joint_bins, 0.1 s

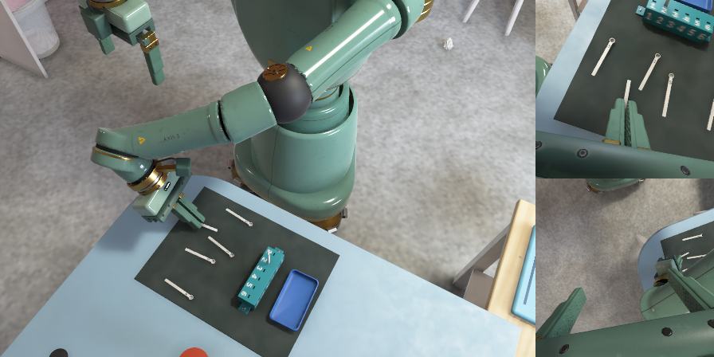R joints 135 16 -98 85 -99 113 -149, 518 -44 271, 0 0 -100, 0 100 0, 110. L joints 99 -3 -108 45 132 -132 22, 597 124 16, -15 55 -82, 96 26 0, 4. Torso joints 193. Camera 822 470 771, -43 -33 -84, -61 80 0

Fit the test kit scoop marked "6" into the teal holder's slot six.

128 128 128 128 128 128 128 255 130 129 128 131 131 127 131 1 128
